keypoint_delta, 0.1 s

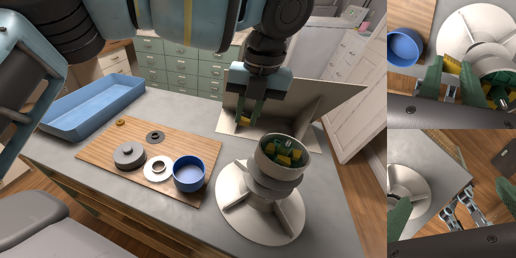R 425 165 75, 0 100 0, 54 0 -84, 110. L 125 230 294, -1 100 0, 95 1 -33, 23. Base. Head 23 42. Camera 473, 0 67 74, 100 0 0

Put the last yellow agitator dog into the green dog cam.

R500500500 L549496470494500500506500498 B500500500
